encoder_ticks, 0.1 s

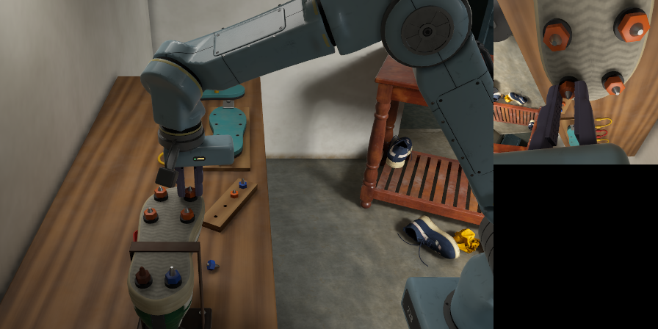R joints 8 28 -1 87 -21 77 54, 588 -79 204, 0 0 -100, 99 10 0, 15. Torso joints 423. Camera 491 570 681, 0 -83 -55, -100 0 1
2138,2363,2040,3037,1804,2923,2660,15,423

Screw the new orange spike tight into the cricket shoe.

2090,2365,1961,3037,1844,2922,2937,0,424
